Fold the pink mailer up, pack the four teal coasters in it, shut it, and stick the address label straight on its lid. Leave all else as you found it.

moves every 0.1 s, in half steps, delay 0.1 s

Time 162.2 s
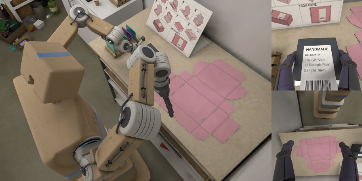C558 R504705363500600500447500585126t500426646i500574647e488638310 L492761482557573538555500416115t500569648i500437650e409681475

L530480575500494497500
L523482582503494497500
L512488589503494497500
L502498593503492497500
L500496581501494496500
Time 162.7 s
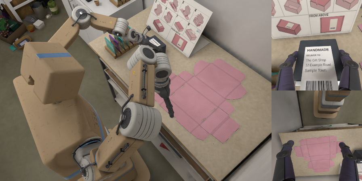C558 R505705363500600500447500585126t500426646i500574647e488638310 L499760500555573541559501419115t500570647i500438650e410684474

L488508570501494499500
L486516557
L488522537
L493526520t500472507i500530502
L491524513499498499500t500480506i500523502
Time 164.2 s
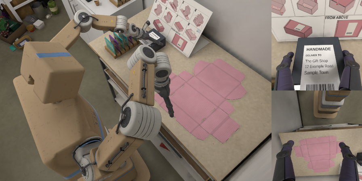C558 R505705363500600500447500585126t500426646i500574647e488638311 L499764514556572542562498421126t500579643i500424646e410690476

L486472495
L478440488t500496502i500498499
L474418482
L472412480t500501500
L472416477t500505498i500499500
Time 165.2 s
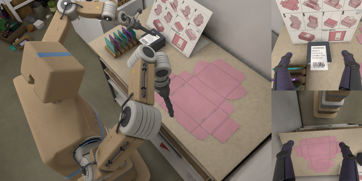C558 R505705363500600500447500585126t500426646i500574647e488638311 L488734507555571543562500421126t500579643i500421644e396671478

hold
hold
hold
hold
R497498495 L498494496
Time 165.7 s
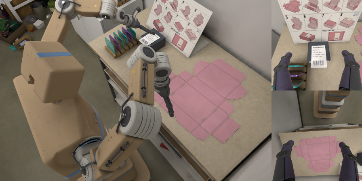C558 R505705363500600500447500585126t500426646i500574647e488638311 L487732506555572543562500421126t500579643i500421644e396669478

R497498495 L500494494
hold
hold
hold
L497496495
L492496482497502500500
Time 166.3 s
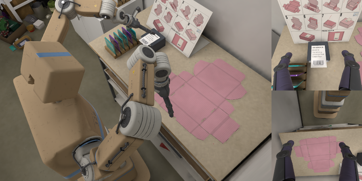C558 R505705363500600500447500585126t500426646i500574647e488638310 L488732506555572543562500421126t500579643i500421644e396669477

L482494460490506499500e486490501
L472492435484510499500
L460488413482512500500
L446486398479514500500
L432484388479518500500
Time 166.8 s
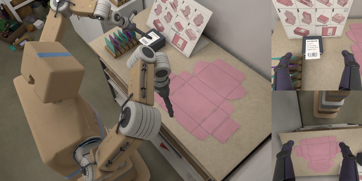C558 R505705363500600500447500585126t500426646i500574647e488638310 L482731493558575533557492418126t500579643i500421644e389667478

L422482387483520501500
L415484391485520502500
L416490408489516503500
L424494426492514503500
R500498497 L439498445496512502500
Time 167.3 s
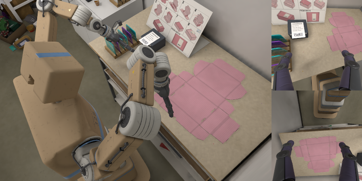C558 R504705363500600500447500585126t500426646i500574647e488638310 L463728466561578513544480412126t500579643i500421644e373667481

L455500463499508501500
L476498481
L491498492
hold
hold
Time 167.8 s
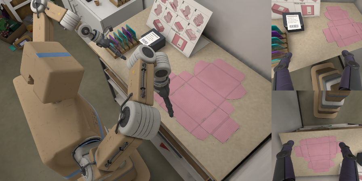C558 R505705363500600500447500585126t500426646i500574647e488638311 L453728458561578508539479410126t500579643i500421644e366668481

L498496496
R516506501505500497500t500502501i500497501 L518498489499500499500t500503499i500498499
R554524508515498495500t500508503i500488504e520510478 L557504479498498493500
R589540515524498492500t500505500i500496500e532518467 L592512470498498487500t500504497i500495497
R600548517528498490500i500498499e545532465 L606516466498496485500
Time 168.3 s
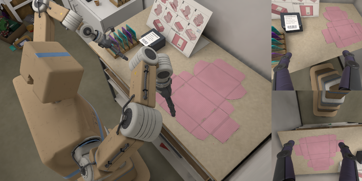C558 R509707365502600504446497584125t500428647i500570648e490639309 L458729456563578508539477411126t500582642i500420643e371667481

R599550519529498489500t500500498e553544465 L604518467498496485500t500505496i500495496
R593550519528498487500t500502499i500499499 L599520468499494486500
R590552519528498487500t500504499i500497499 L596522468501494484500t500505497i500495497
R592556518528498487500t500504500i500497499 L597526466501494484500
R590558516526500486500t500504500i500496499 L597530466501494484500t500504496i500495496
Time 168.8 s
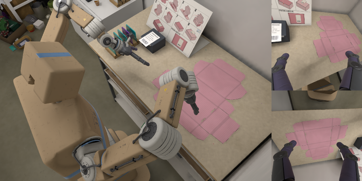C558 R535721371510596527443483581115t500434646i500566647e503649301 L486734449571570510540472413126t500588638i500414639e397668476

R592560518527500484500t500503500i500495500 L599534468501494484500t500503497
R589560518526500486500i500495500 L595534469502494486500t500505496i500495496
R589564518526500486500t500502500i500494500 L597536469502492486500
R585564520525500485500t500508500i500495500 L595538469502492486500t500505496i500494497e576546442
R585568520525500485500t500503500i500495500 L593542471501490487500
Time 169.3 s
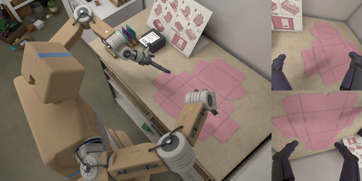C558 R559737377519586548441471575103t500439646i500558646e513666297 L512743441578561514541468415126t500594633i500407634e419678466

R582570517523500486500t500508500i500494500 L590542471502490489500t500504497i500494497
R580572515523500486500t500501500 L589548473504490490500t500503498
R579574520522500485500t500507500i500494500 L588554471504492490500t500504496i500496497
R579578520522500485500t500503501i500490501 L586558473502492489500t500503497
R559562515519500488500t500501500i500497500 L567544479504492490500
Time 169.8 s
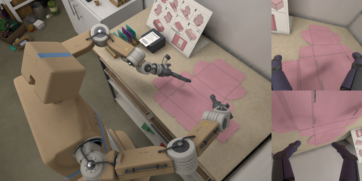C558 R581755382527572564437464568087t500447646i500551646e519688302 L537756433581554522546466418126t500600628i500400630e437693446

R527532506t500501500 L532520488
R501504501504502496500t500500499i500499500
R493494502t500509500i500485499 L495496503500500497500
Rt500502500i500501500
hold
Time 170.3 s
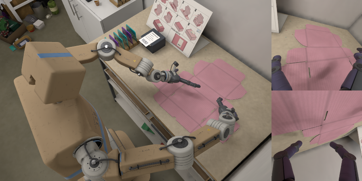C558 R589764384531565569435461565075t500451646i500543647e518700308 L546762431582550526547465419126t500602626i500399629e441701435

hold
Ri500504500
R493502499 L494502500
R494516500 L496518504
R494530500 L496530507
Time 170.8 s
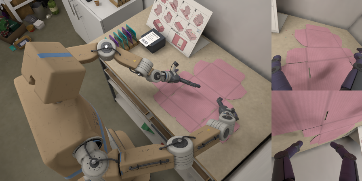C558 R590764384531565569435461565079t500451646i500547647e518701308 L546763431583550526547465419126t500602626i500399629e441702435

R494536500 L496536507
R489528498 L490528499
R473512492496500502500 L481512483
R454504483492500503500 L470500470i500499499
R442504475490500505500 L461500462
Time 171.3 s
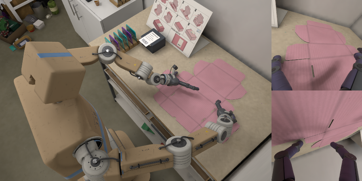C558 R588771384531565569435462566078t500453646i500548647e517705308 L545770431583550526547465419126t500602626i500399629e441706434

R433504472492502506500t500498500 L450500463497500500500i500498499
R423504472495502506500 L435498468497502500500
R415502475496502504500e503474449 L424498480i500499499
R411502485t500497500 L419498492497502500500
R408502498499502504500 L415498505
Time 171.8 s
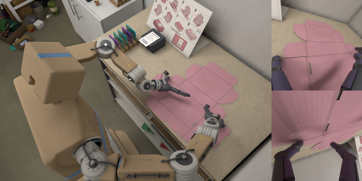C558 R572771378532570564436465569079t500452646i500548647e519696292 L532770422583550525546466418126t500602626i500398629e439703441

R404502514 L413498519499502499500
R400504528499502504500 L408498533
R402504541 L410498546497502500500i500498498
R405504549502502504500e504498541 L414500554
R412504556502502504500t500501501 L422500559
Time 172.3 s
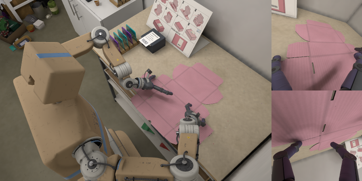C558 R549771382533570563438466570082t500449646i500548647e519693289 L510770428583550523543465417126t500602626i500399629e431698456

R417504560t500502501 L427500563499500499500e453466552
R424504561 L431500565499502499500i500496497e446470554
R428504562t500503500 L436500566
R433504566502502504500t500504500 L440498567i500496497e435496554
R439504559t500504500 L444498563e413526564
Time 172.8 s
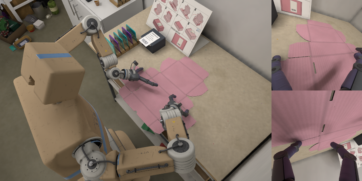C558 R530771397533571563439466571082t500449646i500548647e519693305 L492770443584550522542466416126t500602626i500398629e419690469

R444504541 L443496551e404542559
R453502520 L452496530499502499500e426534541
R463502505 L471496506i500499499e459526519
R479502497 L488500489i500502501e483524507
L497498489e496514502
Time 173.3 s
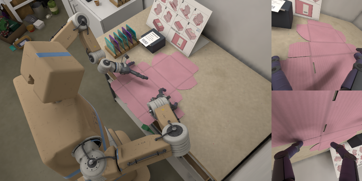C558 R518771406534571562440466572079t500453646i500548647e516694317 L480770453584551521542466416126t500602626i500395627e401696481

R493502496 Li500503502
hold
hold
R497502495t500499500 L503498494
R501502487500502503500 L508498488 B500502502
R507502477 L516498479497504497500 B500506506
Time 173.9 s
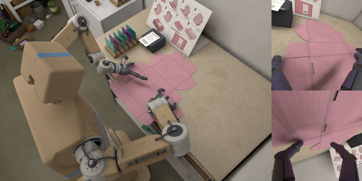C558 R517771405534570563439465572078t500453646i500548647e516694317 L479770452584551521542466416126t500602626i500398629e400698481

R512502468501504501500 L521498473i500499499 B499509509
R518502462501506501500t500497501 L527498470499506499500 B499511511
R522502455500506503500t500497501 L532498464497506500500 B498513514
R524502452499506501500t500496500 L535498461497506500500 B498514515
R525502448500506500500t500496500e507498453 L537498458499506499500i500498498 B498515515
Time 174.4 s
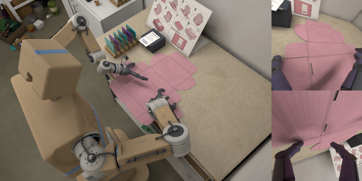C558 R517771405534570563440465572077t500454646i500548647e516694317 L480770452584551521542466416126t500602626i500399629e399698482

R524502449501506501500t500496500e506498452 L536498460499506499500 B499514515
R526502450500506503500t500496500e509500451 L535498461499506499500i500497498 B499514515
R522502455500506503500e505504456 L532498464499506499500 B499513513
R518504465t500496500e504506463 L525498472i500497498 B499510511
R514504472501504501500e506502473 L519498479497502500500i500498498 B499508508
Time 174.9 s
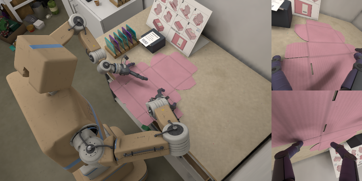C558 R517771406534571562440465572079t500452646i500548647e516693317 L480770452584550521542466416126t500602626i500398629e397700482

R508504483t500496500e502502486 L509498487497502500500 B499505505
R502504491e502506491 L503498494
hold
L499498499499500499500
L499498499
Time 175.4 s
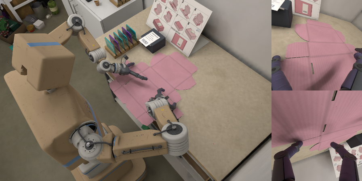C558 R517771406534570562440465572079t500452646i500548647e515693317 L479770452584551521542465416126t500602626i500397628e395701482

hold
hold
R513472498503498505500t500499500i500498500 L498478493499500507500
R524450497506496511500t500504500i500492500 L495460488499500516500
R527454497514494520500t500511500i500484499 L485462478501498525500i500500499
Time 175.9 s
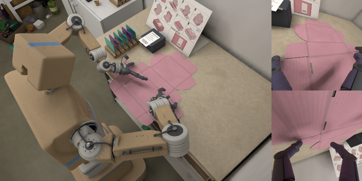C558 R519768406532570563440463571079t500451646i500547647e515692316 L479768451582554520543467416126t500602626i500397628e395700483

R522478493517490526500t500515499i500480498 L471478466502494531500i500501500e563472454
R522492493519490530500t500499500i500504500 L464486454500494535500e580452435
R522492496519490530500t500496500i500509501e498520460 L459488444502494537500e583430419
R521494495519488530500e498516472 L453492442503492538500i500497498e574422408
R521490495520488529500t500501500i500501500 L451490437503492538500e559416408
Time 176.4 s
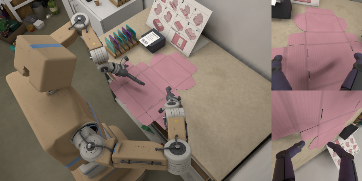C558 R525763405509565575447440559066t500458646i500540647e515694302 L471764440563574523552480417126t500602626i500401631e408691472

R516500491517490529500i500499500 L450500442499494537500e538430419
R517494493519490530500t500501500 L450500445495496536500e522438431
R515496495519488530500t500505499i500493499 L446510443492496536500e514450443
R514498494519490530500t500504500i500496500 L444522439488496535500e513480458
R514498494519490530500t500507500i500490499 L444534439485494535500e515508471
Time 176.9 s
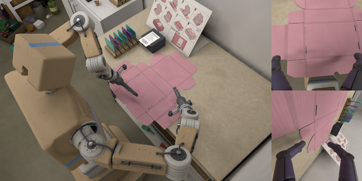C558 R530763403485552584461419543060t500461646i500537646e514699299 L458766425537590522560495420126t500602626i500398629e418673451

R515498492517490529500t500503500i500498500 L449542446485496532500
R514498491517488529500t500504499i500493499 L467548465490498520500
R511498491520488529500t500501500i500499500 L485550487
R509500490520490529500i500501501 L494544497
R508500488517490529500i500502501 L497534500500500500500
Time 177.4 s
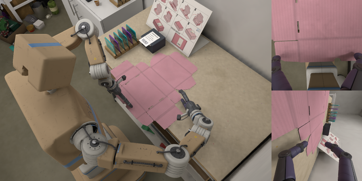C558 R534763401465531589482405526048t500466645i500531646e514710303 L450778416519597515563500422126t500602626i500398629e422679446

R502498491511494518500 L497526500
L497526500
L497526500
R493496505 L497524500
R483496522503496500500 L496514502
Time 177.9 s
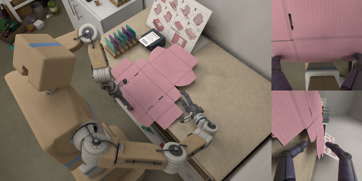C558 R535763400460521589491402519050t500466646i500533647e512719308 L450786416519597515563500422126t500602626i500398628e424686446

R473496543506494503500
R467498551506494503500
R466498553506494503500
R466498553507492504500
R465496554507492504500 Lt500499500
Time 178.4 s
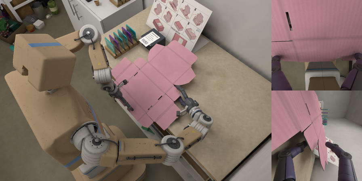C558 R528763411454516588492401514050t500466646i500533647e510722317 L450787416519597515563500422126t500602626i500398628e424687446

R466496553506494503500
R469496547506494503500 L497494500
R478496531 L497464500
R488496513501498501500 L499434501501502499500t500501500
L503434503505508491500
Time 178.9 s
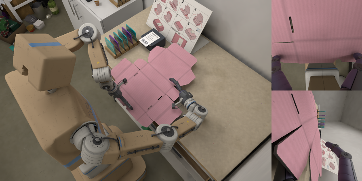C558 R522763422449510586495401509050t500466646i500533647e506726331 L450783416519597515562500422126t500600627i500398628e424685446

L507452507510514482500
Rt500501500 L518468519513520477500
L533476529514522475500
L546482541514522475500
L555484547514520475500
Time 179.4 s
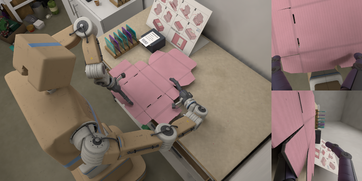C558 R522763422449510585495401509050t500466646i500533647e505727332 L456772421538590520550498413126t500602626i500398628e422676446

L561488552513518477500
L561490552510518477500e483508543
L562494553509518478500
L558498549509514481500
R494496497t500501501 L536512532505508488500
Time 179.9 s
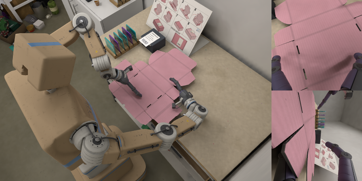C558 R522763422449510585495401509050t500466646i500533647e505726332 L473770434558579521535500406126t500602626i500398629e418677455

L512524514
L499532501
Rt500501500 L496534499
L496534499
Rt500502499 L494532497
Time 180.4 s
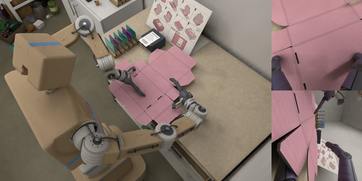C558 R522763422449510586495401509051t500465647i500533647e505726332 L477777437561576521532500405126t500602626i500397628e417684459

L494526497
Rt500507499
Rt500509499 Lt500499500
Rt500511498
Rt500512498 Li500502502
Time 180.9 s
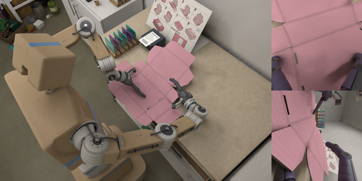C558 R522764422449510585495401509056t500460647i500533647e505727332 L477779437561576521532499405126t500602626i500396627e417687459

Rt500512498 Lt500499500
Rt500512498
Li500504503
Rt500511498 L492512500501500501500i500505504
hold
